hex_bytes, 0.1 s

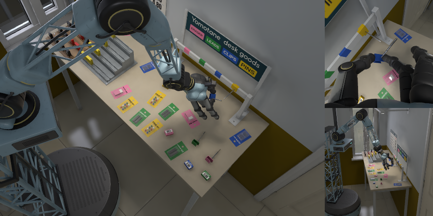R 263 1053 681, 67 73 16, -12 31 -94, 19, tips 0 -22 175, 30 95 176, 0 19 178, -30 95 176. Base. Camera 2087, 3 86 50, 100 -4 0

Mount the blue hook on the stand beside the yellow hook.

7DE75A7DA8158C6943F9C800800800800800800800800800800800800800800800
